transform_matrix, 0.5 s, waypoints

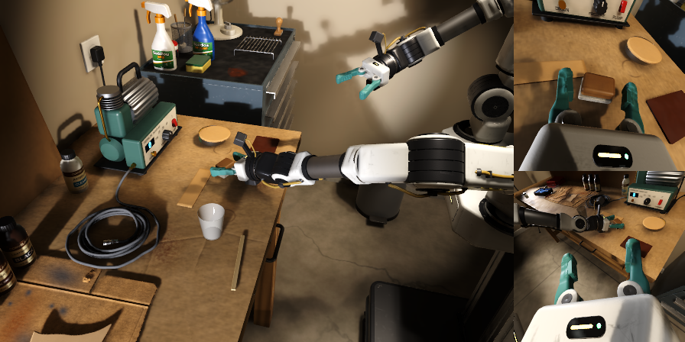R 429 -44 1105, 68 67 -29, 72 -69 10, 72. L 706 123 928, 86 -37 -34, -40 -92 0, 72. Camera 449 905 1500, 18 -79 -59, -97 -24 2
right matrix: 0.137 0.717 0.684 0.429 0.278 -0.690 0.668 -0.044 0.951 0.098 -0.294 1.105; gripper: 0.072
left matrix: 0.313 -0.397 0.863 0.706 -0.132 -0.918 -0.374 0.123 0.941 0.003 -0.339 0.928; gripper: 0.072

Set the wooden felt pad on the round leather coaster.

right matrix: 0.135 0.717 0.684 0.427 0.278 -0.690 0.668 -0.044 0.951 0.100 -0.292 1.105
left matrix: 0.311 -0.395 0.865 0.709 -0.133 -0.919 -0.372 0.121 0.941 0.001 -0.338 0.923; gripper: 0.032
